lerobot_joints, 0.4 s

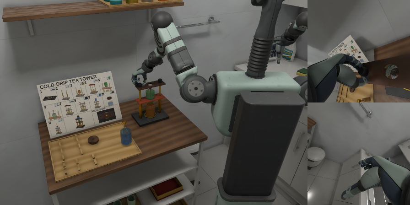R joints 163 52 57 126 75 -16 -20, 418 -237 428, 0 0 -100, 100 0 0, 81, tips 13 -10 103, 18 89 104, 3 90 105, -11 90 102. L joints 148 25 -2 111 46 -1 31, 463 450 251, -1 1 -100, -41 -91 -1, 29, tips 12 -19 104, 20 -60 105, 6 -60 105, -9 -34 55. Torso joints 758. Base. Camera -768 360 879, 85 1 -52, 1 -100 0
{"right_j1.pos": 163.3, "right_j2.pos": 51.8, "right_j3.pos": 57.4, "right_j4.pos": 126.1, "right_j5.pos": 75.0, "right_j6.pos": -15.7, "right_j7.pos": -19.9, "right_grip.pos": 100, "right_thumb_x.pos": 12.5, "right_thumb_y.pos": -10.3, "right_thumb_z.pos": 103.3, "right_index_x.pos": 17.8, "right_index_y.pos": 89.0, "right_index_z.pos": 104.3, "right_middle_x.pos": 3.3, "right_middle_y.pos": 89.6, "right_middle_z.pos": 105.3, "right_ring_x.pos": -10.6, "right_ring_y.pos": 89.9, "right_ring_z.pos": 102.2, "left_j1.pos": 148.1, "left_j2.pos": 24.9, "left_j3.pos": -2.2, "left_j4.pos": 110.9, "left_j5.pos": 45.6, "left_j6.pos": -0.6, "left_j7.pos": 30.9, "left_grip.pos": 36, "left_thumb_x.pos": 12.5, "left_thumb_y.pos": -18.6, "left_thumb_z.pos": 104.2, "left_index_x.pos": 19.9, "left_index_y.pos": -60.0, "left_index_z.pos": 105.1, "left_middle_x.pos": 5.6, "left_middle_y.pos": -60.2, "left_middle_z.pos": 104.8, "left_ring_x.pos": -8.6, "left_ring_y.pos": -34.2, "left_ring_z.pos": 54.9, "t1.pos": 757.8, "forward.pos": 0.0, "left.pos": 0.0, "turn_left.pos": 0.0}

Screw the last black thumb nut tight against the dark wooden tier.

{"right_j1.pos": 163.4, "right_j2.pos": 51.9, "right_j3.pos": 57.5, "right_j4.pos": 126.2, "right_j5.pos": 75.1, "right_j6.pos": -15.8, "right_j7.pos": -19.9, "right_grip.pos": 100, "right_thumb_x.pos": 12.5, "right_thumb_y.pos": -10.3, "right_thumb_z.pos": 103.3, "right_index_x.pos": 17.8, "right_index_y.pos": 89.0, "right_index_z.pos": 104.3, "right_middle_x.pos": 3.3, "right_middle_y.pos": 89.6, "right_middle_z.pos": 105.3, "right_ring_x.pos": -10.6, "right_ring_y.pos": 89.9, "right_ring_z.pos": 102.2, "left_j1.pos": 130.6, "left_j2.pos": 15.9, "left_j3.pos": 3.6, "left_j4.pos": 84.6, "left_j5.pos": 66.9, "left_j6.pos": -35.6, "left_j7.pos": 62.6, "left_grip.pos": 35, "left_thumb_x.pos": 11.9, "left_thumb_y.pos": -18.8, "left_thumb_z.pos": 103.6, "left_index_x.pos": 19.9, "left_index_y.pos": -59.8, "left_index_z.pos": 105.1, "left_middle_x.pos": 5.6, "left_middle_y.pos": -60.3, "left_middle_z.pos": 104.7, "left_ring_x.pos": -8.6, "left_ring_y.pos": -34.2, "left_ring_z.pos": 55.0, "t1.pos": 757.8, "forward.pos": 0.0, "left.pos": -0.1, "turn_left.pos": 0.0}
